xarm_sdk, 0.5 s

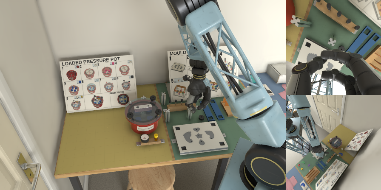R 424 -385 115, -8 4 -100, -38 -92 0, 36, tips 0 -31 176, 30 -21 143, 0 28 178, -30 -20 144. Camera 137 536 974, 43 -64 -64, -85 -53 -4
arm.set_servo_cartesian([424.0, -384.6, 115.1, -179.8, 5.0, -22.6])
arm.set_gripper_position(202)
arm.move_thumb(0.0, -31.0, 175.9)
arm.move_index(30.3, -20.5, 142.9)
arm.move_middle(0.0, 28.5, 178.1)
arm.move_ring(-30.3, -20.1, 143.6)

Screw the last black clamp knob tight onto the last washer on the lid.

arm.set_servo_cartesian([387.2, -418.7, 95.5, -179.6, 6.2, -5.4])
arm.set_gripper_position(201)
arm.move_thumb(0.0, -30.3, 175.9)
arm.move_index(30.3, -20.7, 143.0)
arm.move_middle(0.0, 28.4, 178.1)
arm.move_ring(-30.3, -20.1, 144.1)
